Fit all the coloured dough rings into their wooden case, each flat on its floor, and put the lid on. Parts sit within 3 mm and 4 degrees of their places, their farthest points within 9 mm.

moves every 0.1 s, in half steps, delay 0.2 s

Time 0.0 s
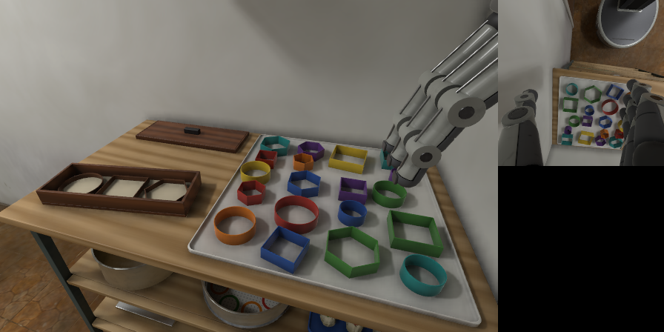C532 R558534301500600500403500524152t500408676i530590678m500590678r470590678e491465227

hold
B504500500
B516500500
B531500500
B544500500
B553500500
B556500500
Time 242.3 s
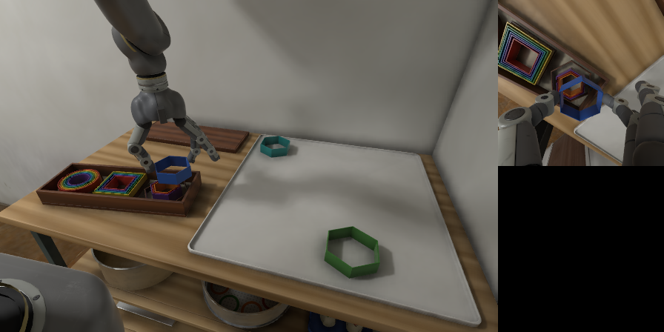C532 R449589394502600501593497538076t500450676i530602673m500549678r470603672e443452321

R496512500
R500504500
hold
hold
R501506502
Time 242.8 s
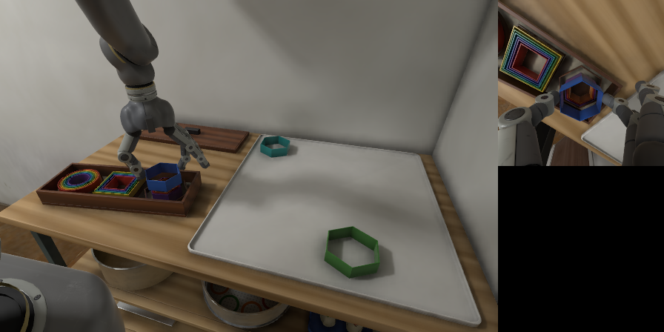C532 R444593393503600501593497537076t500450676i530602673m500549678r470603672e440453324

R501512502497500499500
R500514500
R498514501499500498500
R500516500
R500520500
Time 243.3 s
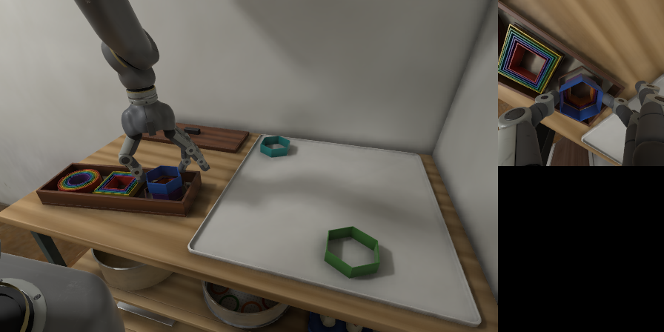C532 R444595394503600500593497537076t500450676i530602673m500549678r470603672e440454325

R500524500
R500526500
R500526500
R500520500
R500510500
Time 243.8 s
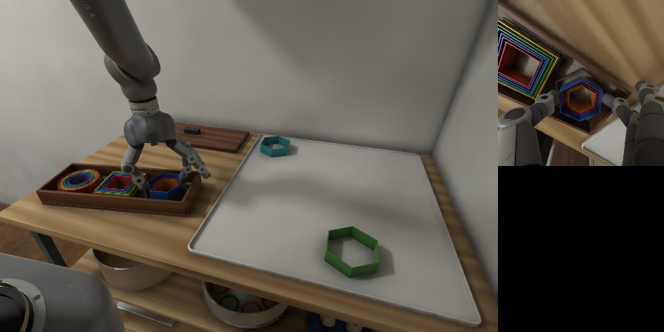C532 R444602394504600499593497537076t500450676i530602673m500549678r470603672e440458330

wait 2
Rt500502500m500496500
Rt500499500m500499500
Rt500498500m500502500
Rt500497500m500503500
Rt500497500m500504500
hold
Rt500497500i500509494m500501500r500509495
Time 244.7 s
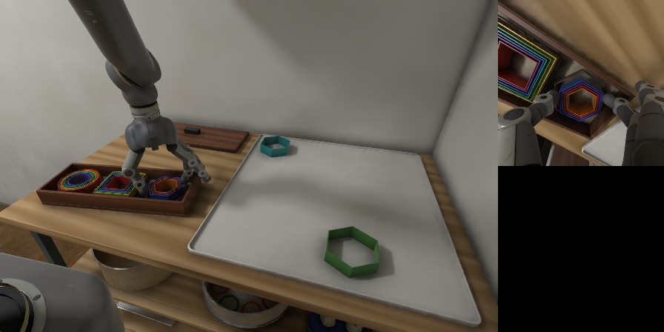C532 R444604394504600500593497537081t500447676i530602673m500552678r470603672e440458331

Rt500498500i500515490r500515490
R500494500i500516489r500515489
R500482500i500513491r500512491
R505462504500502500500t500493500i500509493m500507500r500509493
R514440511i500506495r500506495
R535440525500506500500
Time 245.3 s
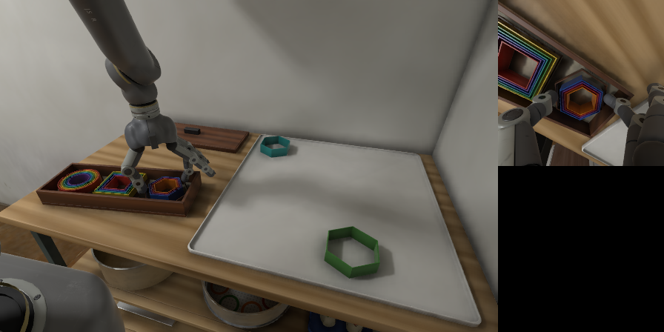C532 R444602394504600500593497537085t500445676i530618662m500553678r470618662e440457330

R561456545503512501500
R578474561503516501500r500503497
R585484564504520503500
R587490564505522502500e540528534
R587496563504520500500
